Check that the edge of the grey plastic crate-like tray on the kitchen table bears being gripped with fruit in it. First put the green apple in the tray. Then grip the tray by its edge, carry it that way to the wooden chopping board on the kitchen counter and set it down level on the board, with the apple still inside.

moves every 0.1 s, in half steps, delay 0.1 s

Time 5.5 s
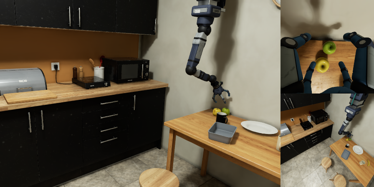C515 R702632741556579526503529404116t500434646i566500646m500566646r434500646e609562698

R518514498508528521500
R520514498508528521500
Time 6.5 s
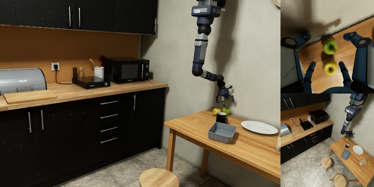C515 R710639740541590516457535416116t500434646i566500646m500566646r434500646e624565705

hold
R500500500t500502500i498500500m500498500r502500500
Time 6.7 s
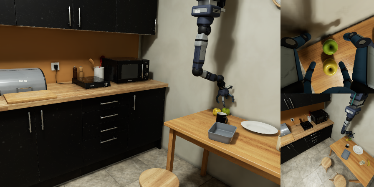C515 R710639740541590516457535417116t500434646i566500646m500566646r434500646e624565705

R498510496t500505500i495500500m500495500r505500500
R495524492500502502500t500508500i491500500m500491500r509500500
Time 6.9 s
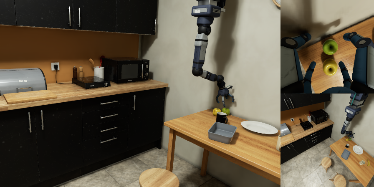C515 R710639740541590516457535416114t500435646i565500646m500565646r435500646e625565705

R493542489t500510500i489500500m500489500r511500500
R497554490498502502500t500508500i488500500m500488500r512500500
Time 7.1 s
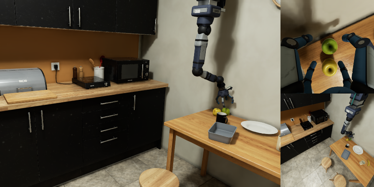C515 R709642739540590516456534417104t500440646i560500646m500560646r440500646e625565705

R501564492498502504500t500506500i488500500m500488500r512500500
R506566497t500505500i488500500m500488500r512500500
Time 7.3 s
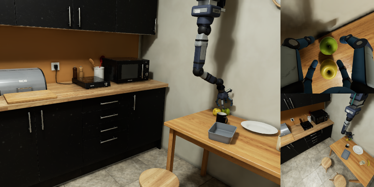C515 R709649737539591515456533417091t500446646i553500646m500553646r447500646e626565706

R510556501500502502500t500505500i488500500m500488500r512500500
R510542503t500508500i489500500m500489500r511500500
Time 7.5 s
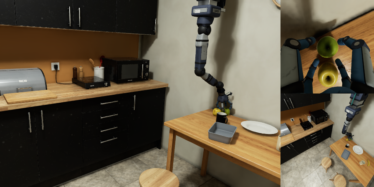C515 R710656737539591515455533417082t500448646i546500646m500546646r454500646e631565708

R512530503498500502500t500509500i495500500m500495500r505500500
R506526503t500511500i501500500m500496500r504500500
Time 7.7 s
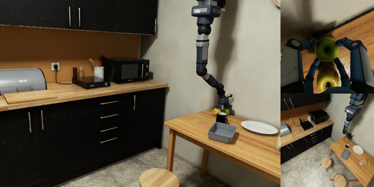C515 R711660738539591514454532417071t500453646i542500647m500540646r460500646e635565709

R504518502t500501500i496500500
Rt500506499i485500497m500487497r514499497
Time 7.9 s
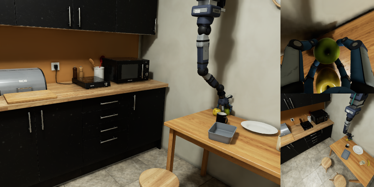C515 R712662738538592514454531417069t500455647i544500647m500541647r458501647e638564710

Rt500512496i475500493m499478493r522499493
Rt500516496i473501492m499476492r525499492
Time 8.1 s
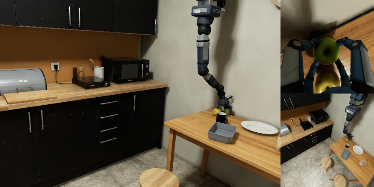C515 R712663738538592514454531417068t500454647i543500647m501539646r459500646e638564711

R502502502m499478493
hold
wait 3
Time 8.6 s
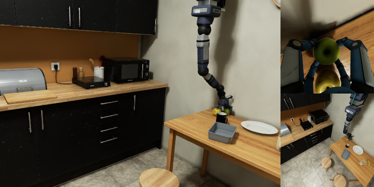C515 R712663738538592514454531417068t500455646i543500646m500538646r460500646e639564711

R502486500
R502466500
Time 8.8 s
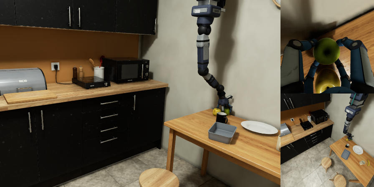C515 R712662738537592514454531417068t500455646i543500646m500538646r459500646e639564711

R500442498
R502424496
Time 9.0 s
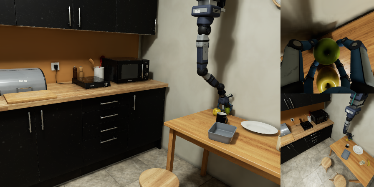C515 R712658738538592514454531417068t500455646i542501646m499539646r459500646e636565710

R508412483500504500500
R515408465500510500500
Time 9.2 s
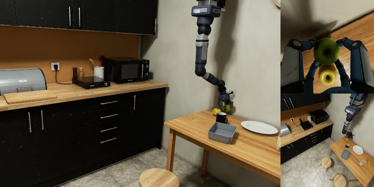C515 R712649737538592514454531417068t500455646i542501646m499539646r459500646e632565708

R521424440498518500500i475499492m501478493
R529444420498524500500
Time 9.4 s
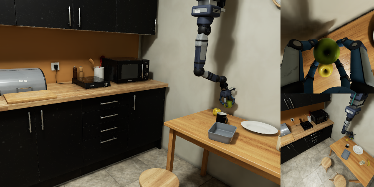C515 R714639732538592512450531419068t500455646i542501646m499539646r459500646e628565707

R526468406498528502500
R523482398498530502500
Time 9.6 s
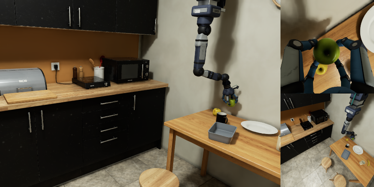C515 R717634723539592508442531424068t500455646i542500646m500538646r459500646e627565707

R515490395498532500500
R509492394498532500500
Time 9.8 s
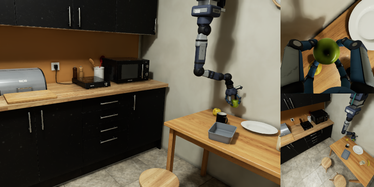C515 R719633711539592503434530431068t500455646i542500646m500538646r459500646e628565707

R501494394498530502500
R497494393498530502500
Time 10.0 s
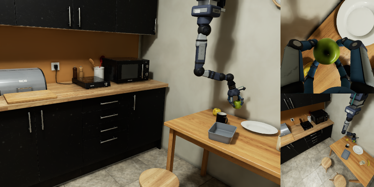C515 R719632700539592498426530439068t500455646i542500646m500538646r459500646e629565707

R489494395496530500500
R481494396496530500500
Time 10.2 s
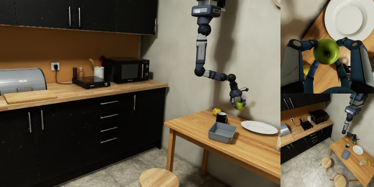C515 R719632688538592493420529448068t500455646i542500646m500538646r459500646e630565707

R475492397498532502500
R470492401498530502500i475499493m502478493r525501493
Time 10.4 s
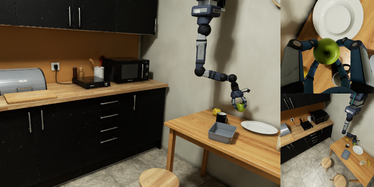C515 R716631677537592488415528457068t500455646i542500646m500538646r459500646e630565707

R469494413498526502500
R470494427498524502500
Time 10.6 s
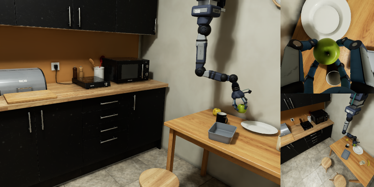C515 R713631667534593484410528466068t500455646i543500646m500539646r459500646e631565706

R476496448498518500500
R483498466498512500500
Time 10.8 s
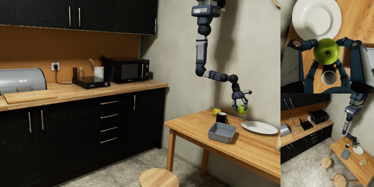C515 R710630659533593481408527473068t500455646i543500647m500539646r460500646e632565706

R489498483
hold
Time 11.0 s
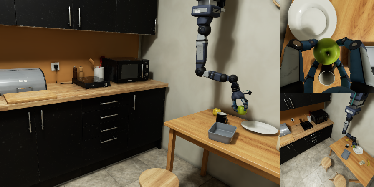C515 R708630657532593480407527477068t500455646i543500647m500539646r460500646e632565706

hold
Rr524499492
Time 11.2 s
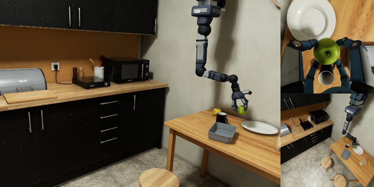C515 R708630656532592480407527477068t500455646i543500647m500539646r460500646e632565706

B499500500
B493499500
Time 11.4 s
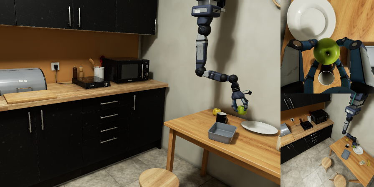C515 R708630656532592479407527477068t500455646i543500647m500539646r460500646e632565706

B482499500
B468498500
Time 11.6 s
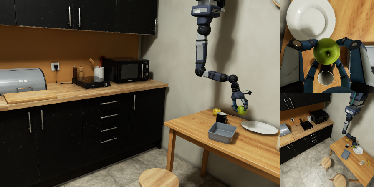C515 R707630655532592479407527477068t500455646i543500647m500539646r460500646e631565705

B456498500
B447497500
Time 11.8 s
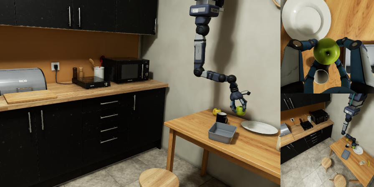C515 R701630650532592479407527477068t500455646i543500647m500539646r460500646e627565701

B440497500
B437497500
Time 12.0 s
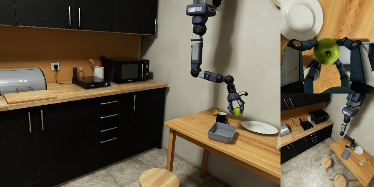C515 R692630642532593479407527477068t500455646i543500647m500539646r460500646e619565693

B437497500
B440497500
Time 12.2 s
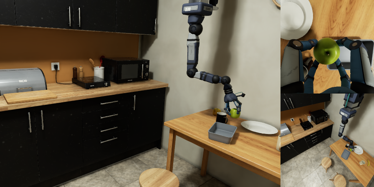C515 R681630632532593479407527477068t500455646i543500647m500539646r460500646e608565684

B445497500
B454498500
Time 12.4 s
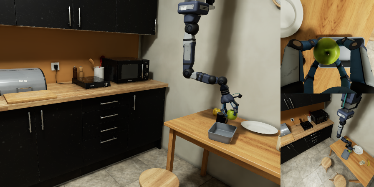C515 R672630623532592479407527477068t500455646i543500647m500539646r460500646e598565675

B465499500
B477499500
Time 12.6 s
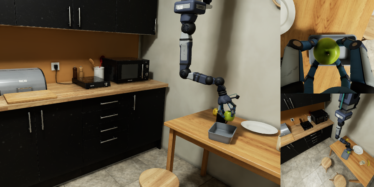C515 R665630617532592479407527477068t500455646i543500647m500539646r460500646e591565668

B490499500
hold
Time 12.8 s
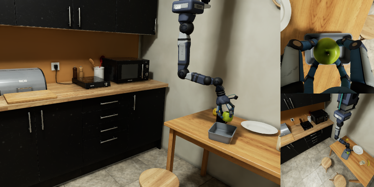C515 R662630614532592479407527477068t500455646i543500647m500539646r460500646e586565664

hold
hold
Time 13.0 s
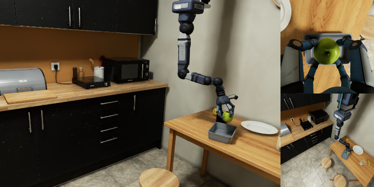C515 R662630614532592480407527477068t500455646i543500647m500539646r460500646e586565664

hold
hold
R500512500
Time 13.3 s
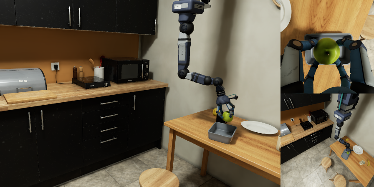C515 R662630615532592479407527477068t500455646i543500647m500539646r460500646e586565664

R500528498
R500544496
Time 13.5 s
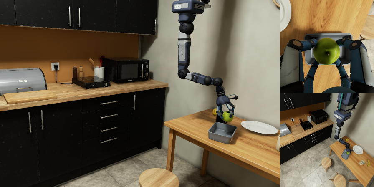C515 R662631614532592479407527477068t500455646i543500647m500539646r460500646e586565664

R500558496502498502500
R500572498502498504500
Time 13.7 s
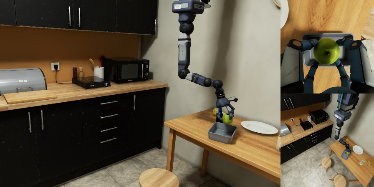C515 R662636614532593480407527477068t500455646i543500647m500539646r460500646e587565663

R500576498502498504500
R500570500502500504500
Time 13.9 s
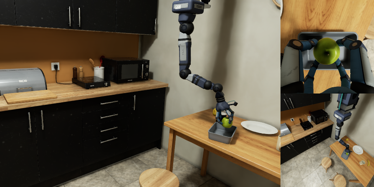C515 R662643614531593481406526476068t500455646i543500647m500539646r460500646e590565661

R500560498502500502500
R500544500
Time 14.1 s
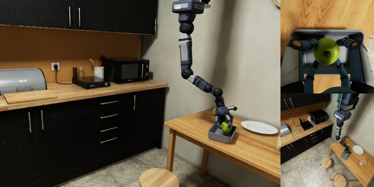C515 R662652614529594481406524476068t500455646i543500647m500539646r460500646e593564659

R498530500
R500522502
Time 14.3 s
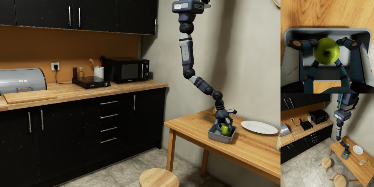C515 R662657613529594482406524476068t500455646i543500647m500539646r460500646e596564657

R502518500
hold
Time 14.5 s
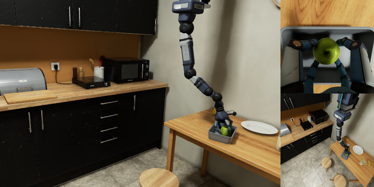C515 R662659614529594482406524476068t500455646i543500647m500539646r460500646e598563656

R500502500
Rm500478493r524498492
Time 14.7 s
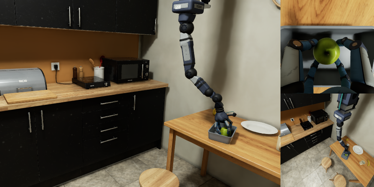C515 R662661614529594482406524476068t500455646i543500647m500539646r460500646e599563655

hold
hold
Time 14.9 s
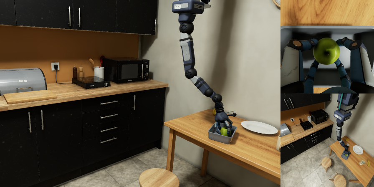C515 R662661614529594482406524476068t500455646i543500647m500539646r460500646e599563655

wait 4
Rt500508498i487500497m501489497r513499497
R502498500t500501500i499500500m500499500r501500500
Rt500499500i501500500m500501500r499500500
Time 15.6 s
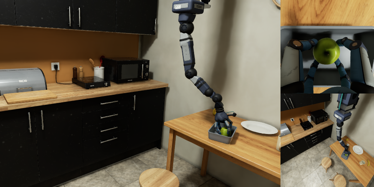C515 R662661614529594482406524476068t500455646i543500647m500538646r459500646e599563655

R502496498
R500496500t500499500i501500500m500500499
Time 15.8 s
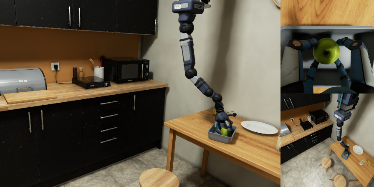C515 R662661614529594482406524476071t500453647i544500647m500540647r458500647e599563655

R498496500t500499500m500501500r499500500
R498488502t500495500i505500500m500505500r495500500
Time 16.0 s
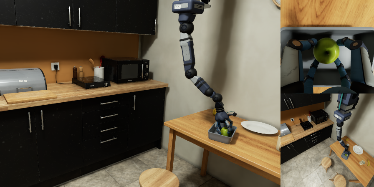C515 R663660614529594482406524476071t500453647i544500647m500540646r457500647e599563655

R496476502i505500500m500509500r493500500
R492464505498500498500t500497500m500509500
